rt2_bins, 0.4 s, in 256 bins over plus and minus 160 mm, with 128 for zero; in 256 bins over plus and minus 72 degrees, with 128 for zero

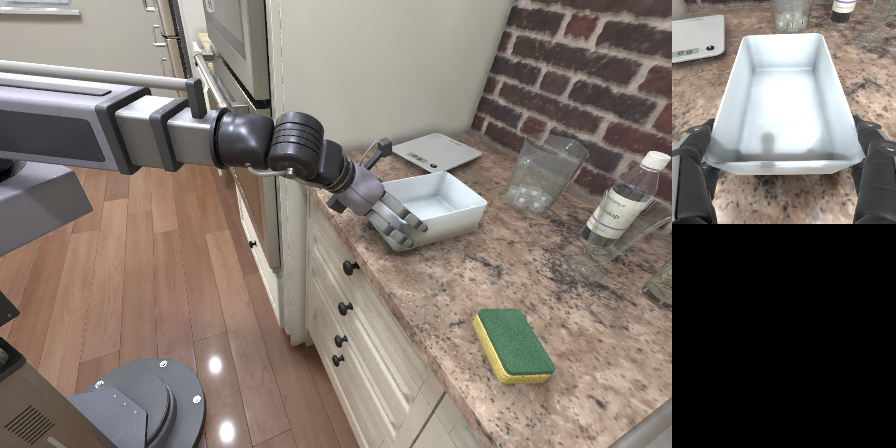R 412 -634 959, 62 -46 -64, -61 -79 -1, 126, tips 19 -71 146, 18 71 146, -18 71 146, -18 -71 146. Camera -81 -749 1313, 71 33 -63, 47 -88 7

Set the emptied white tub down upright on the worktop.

0 127 129 128 128 128 128 0 129 111 124 127 157 124 127 150 124 127 102 123
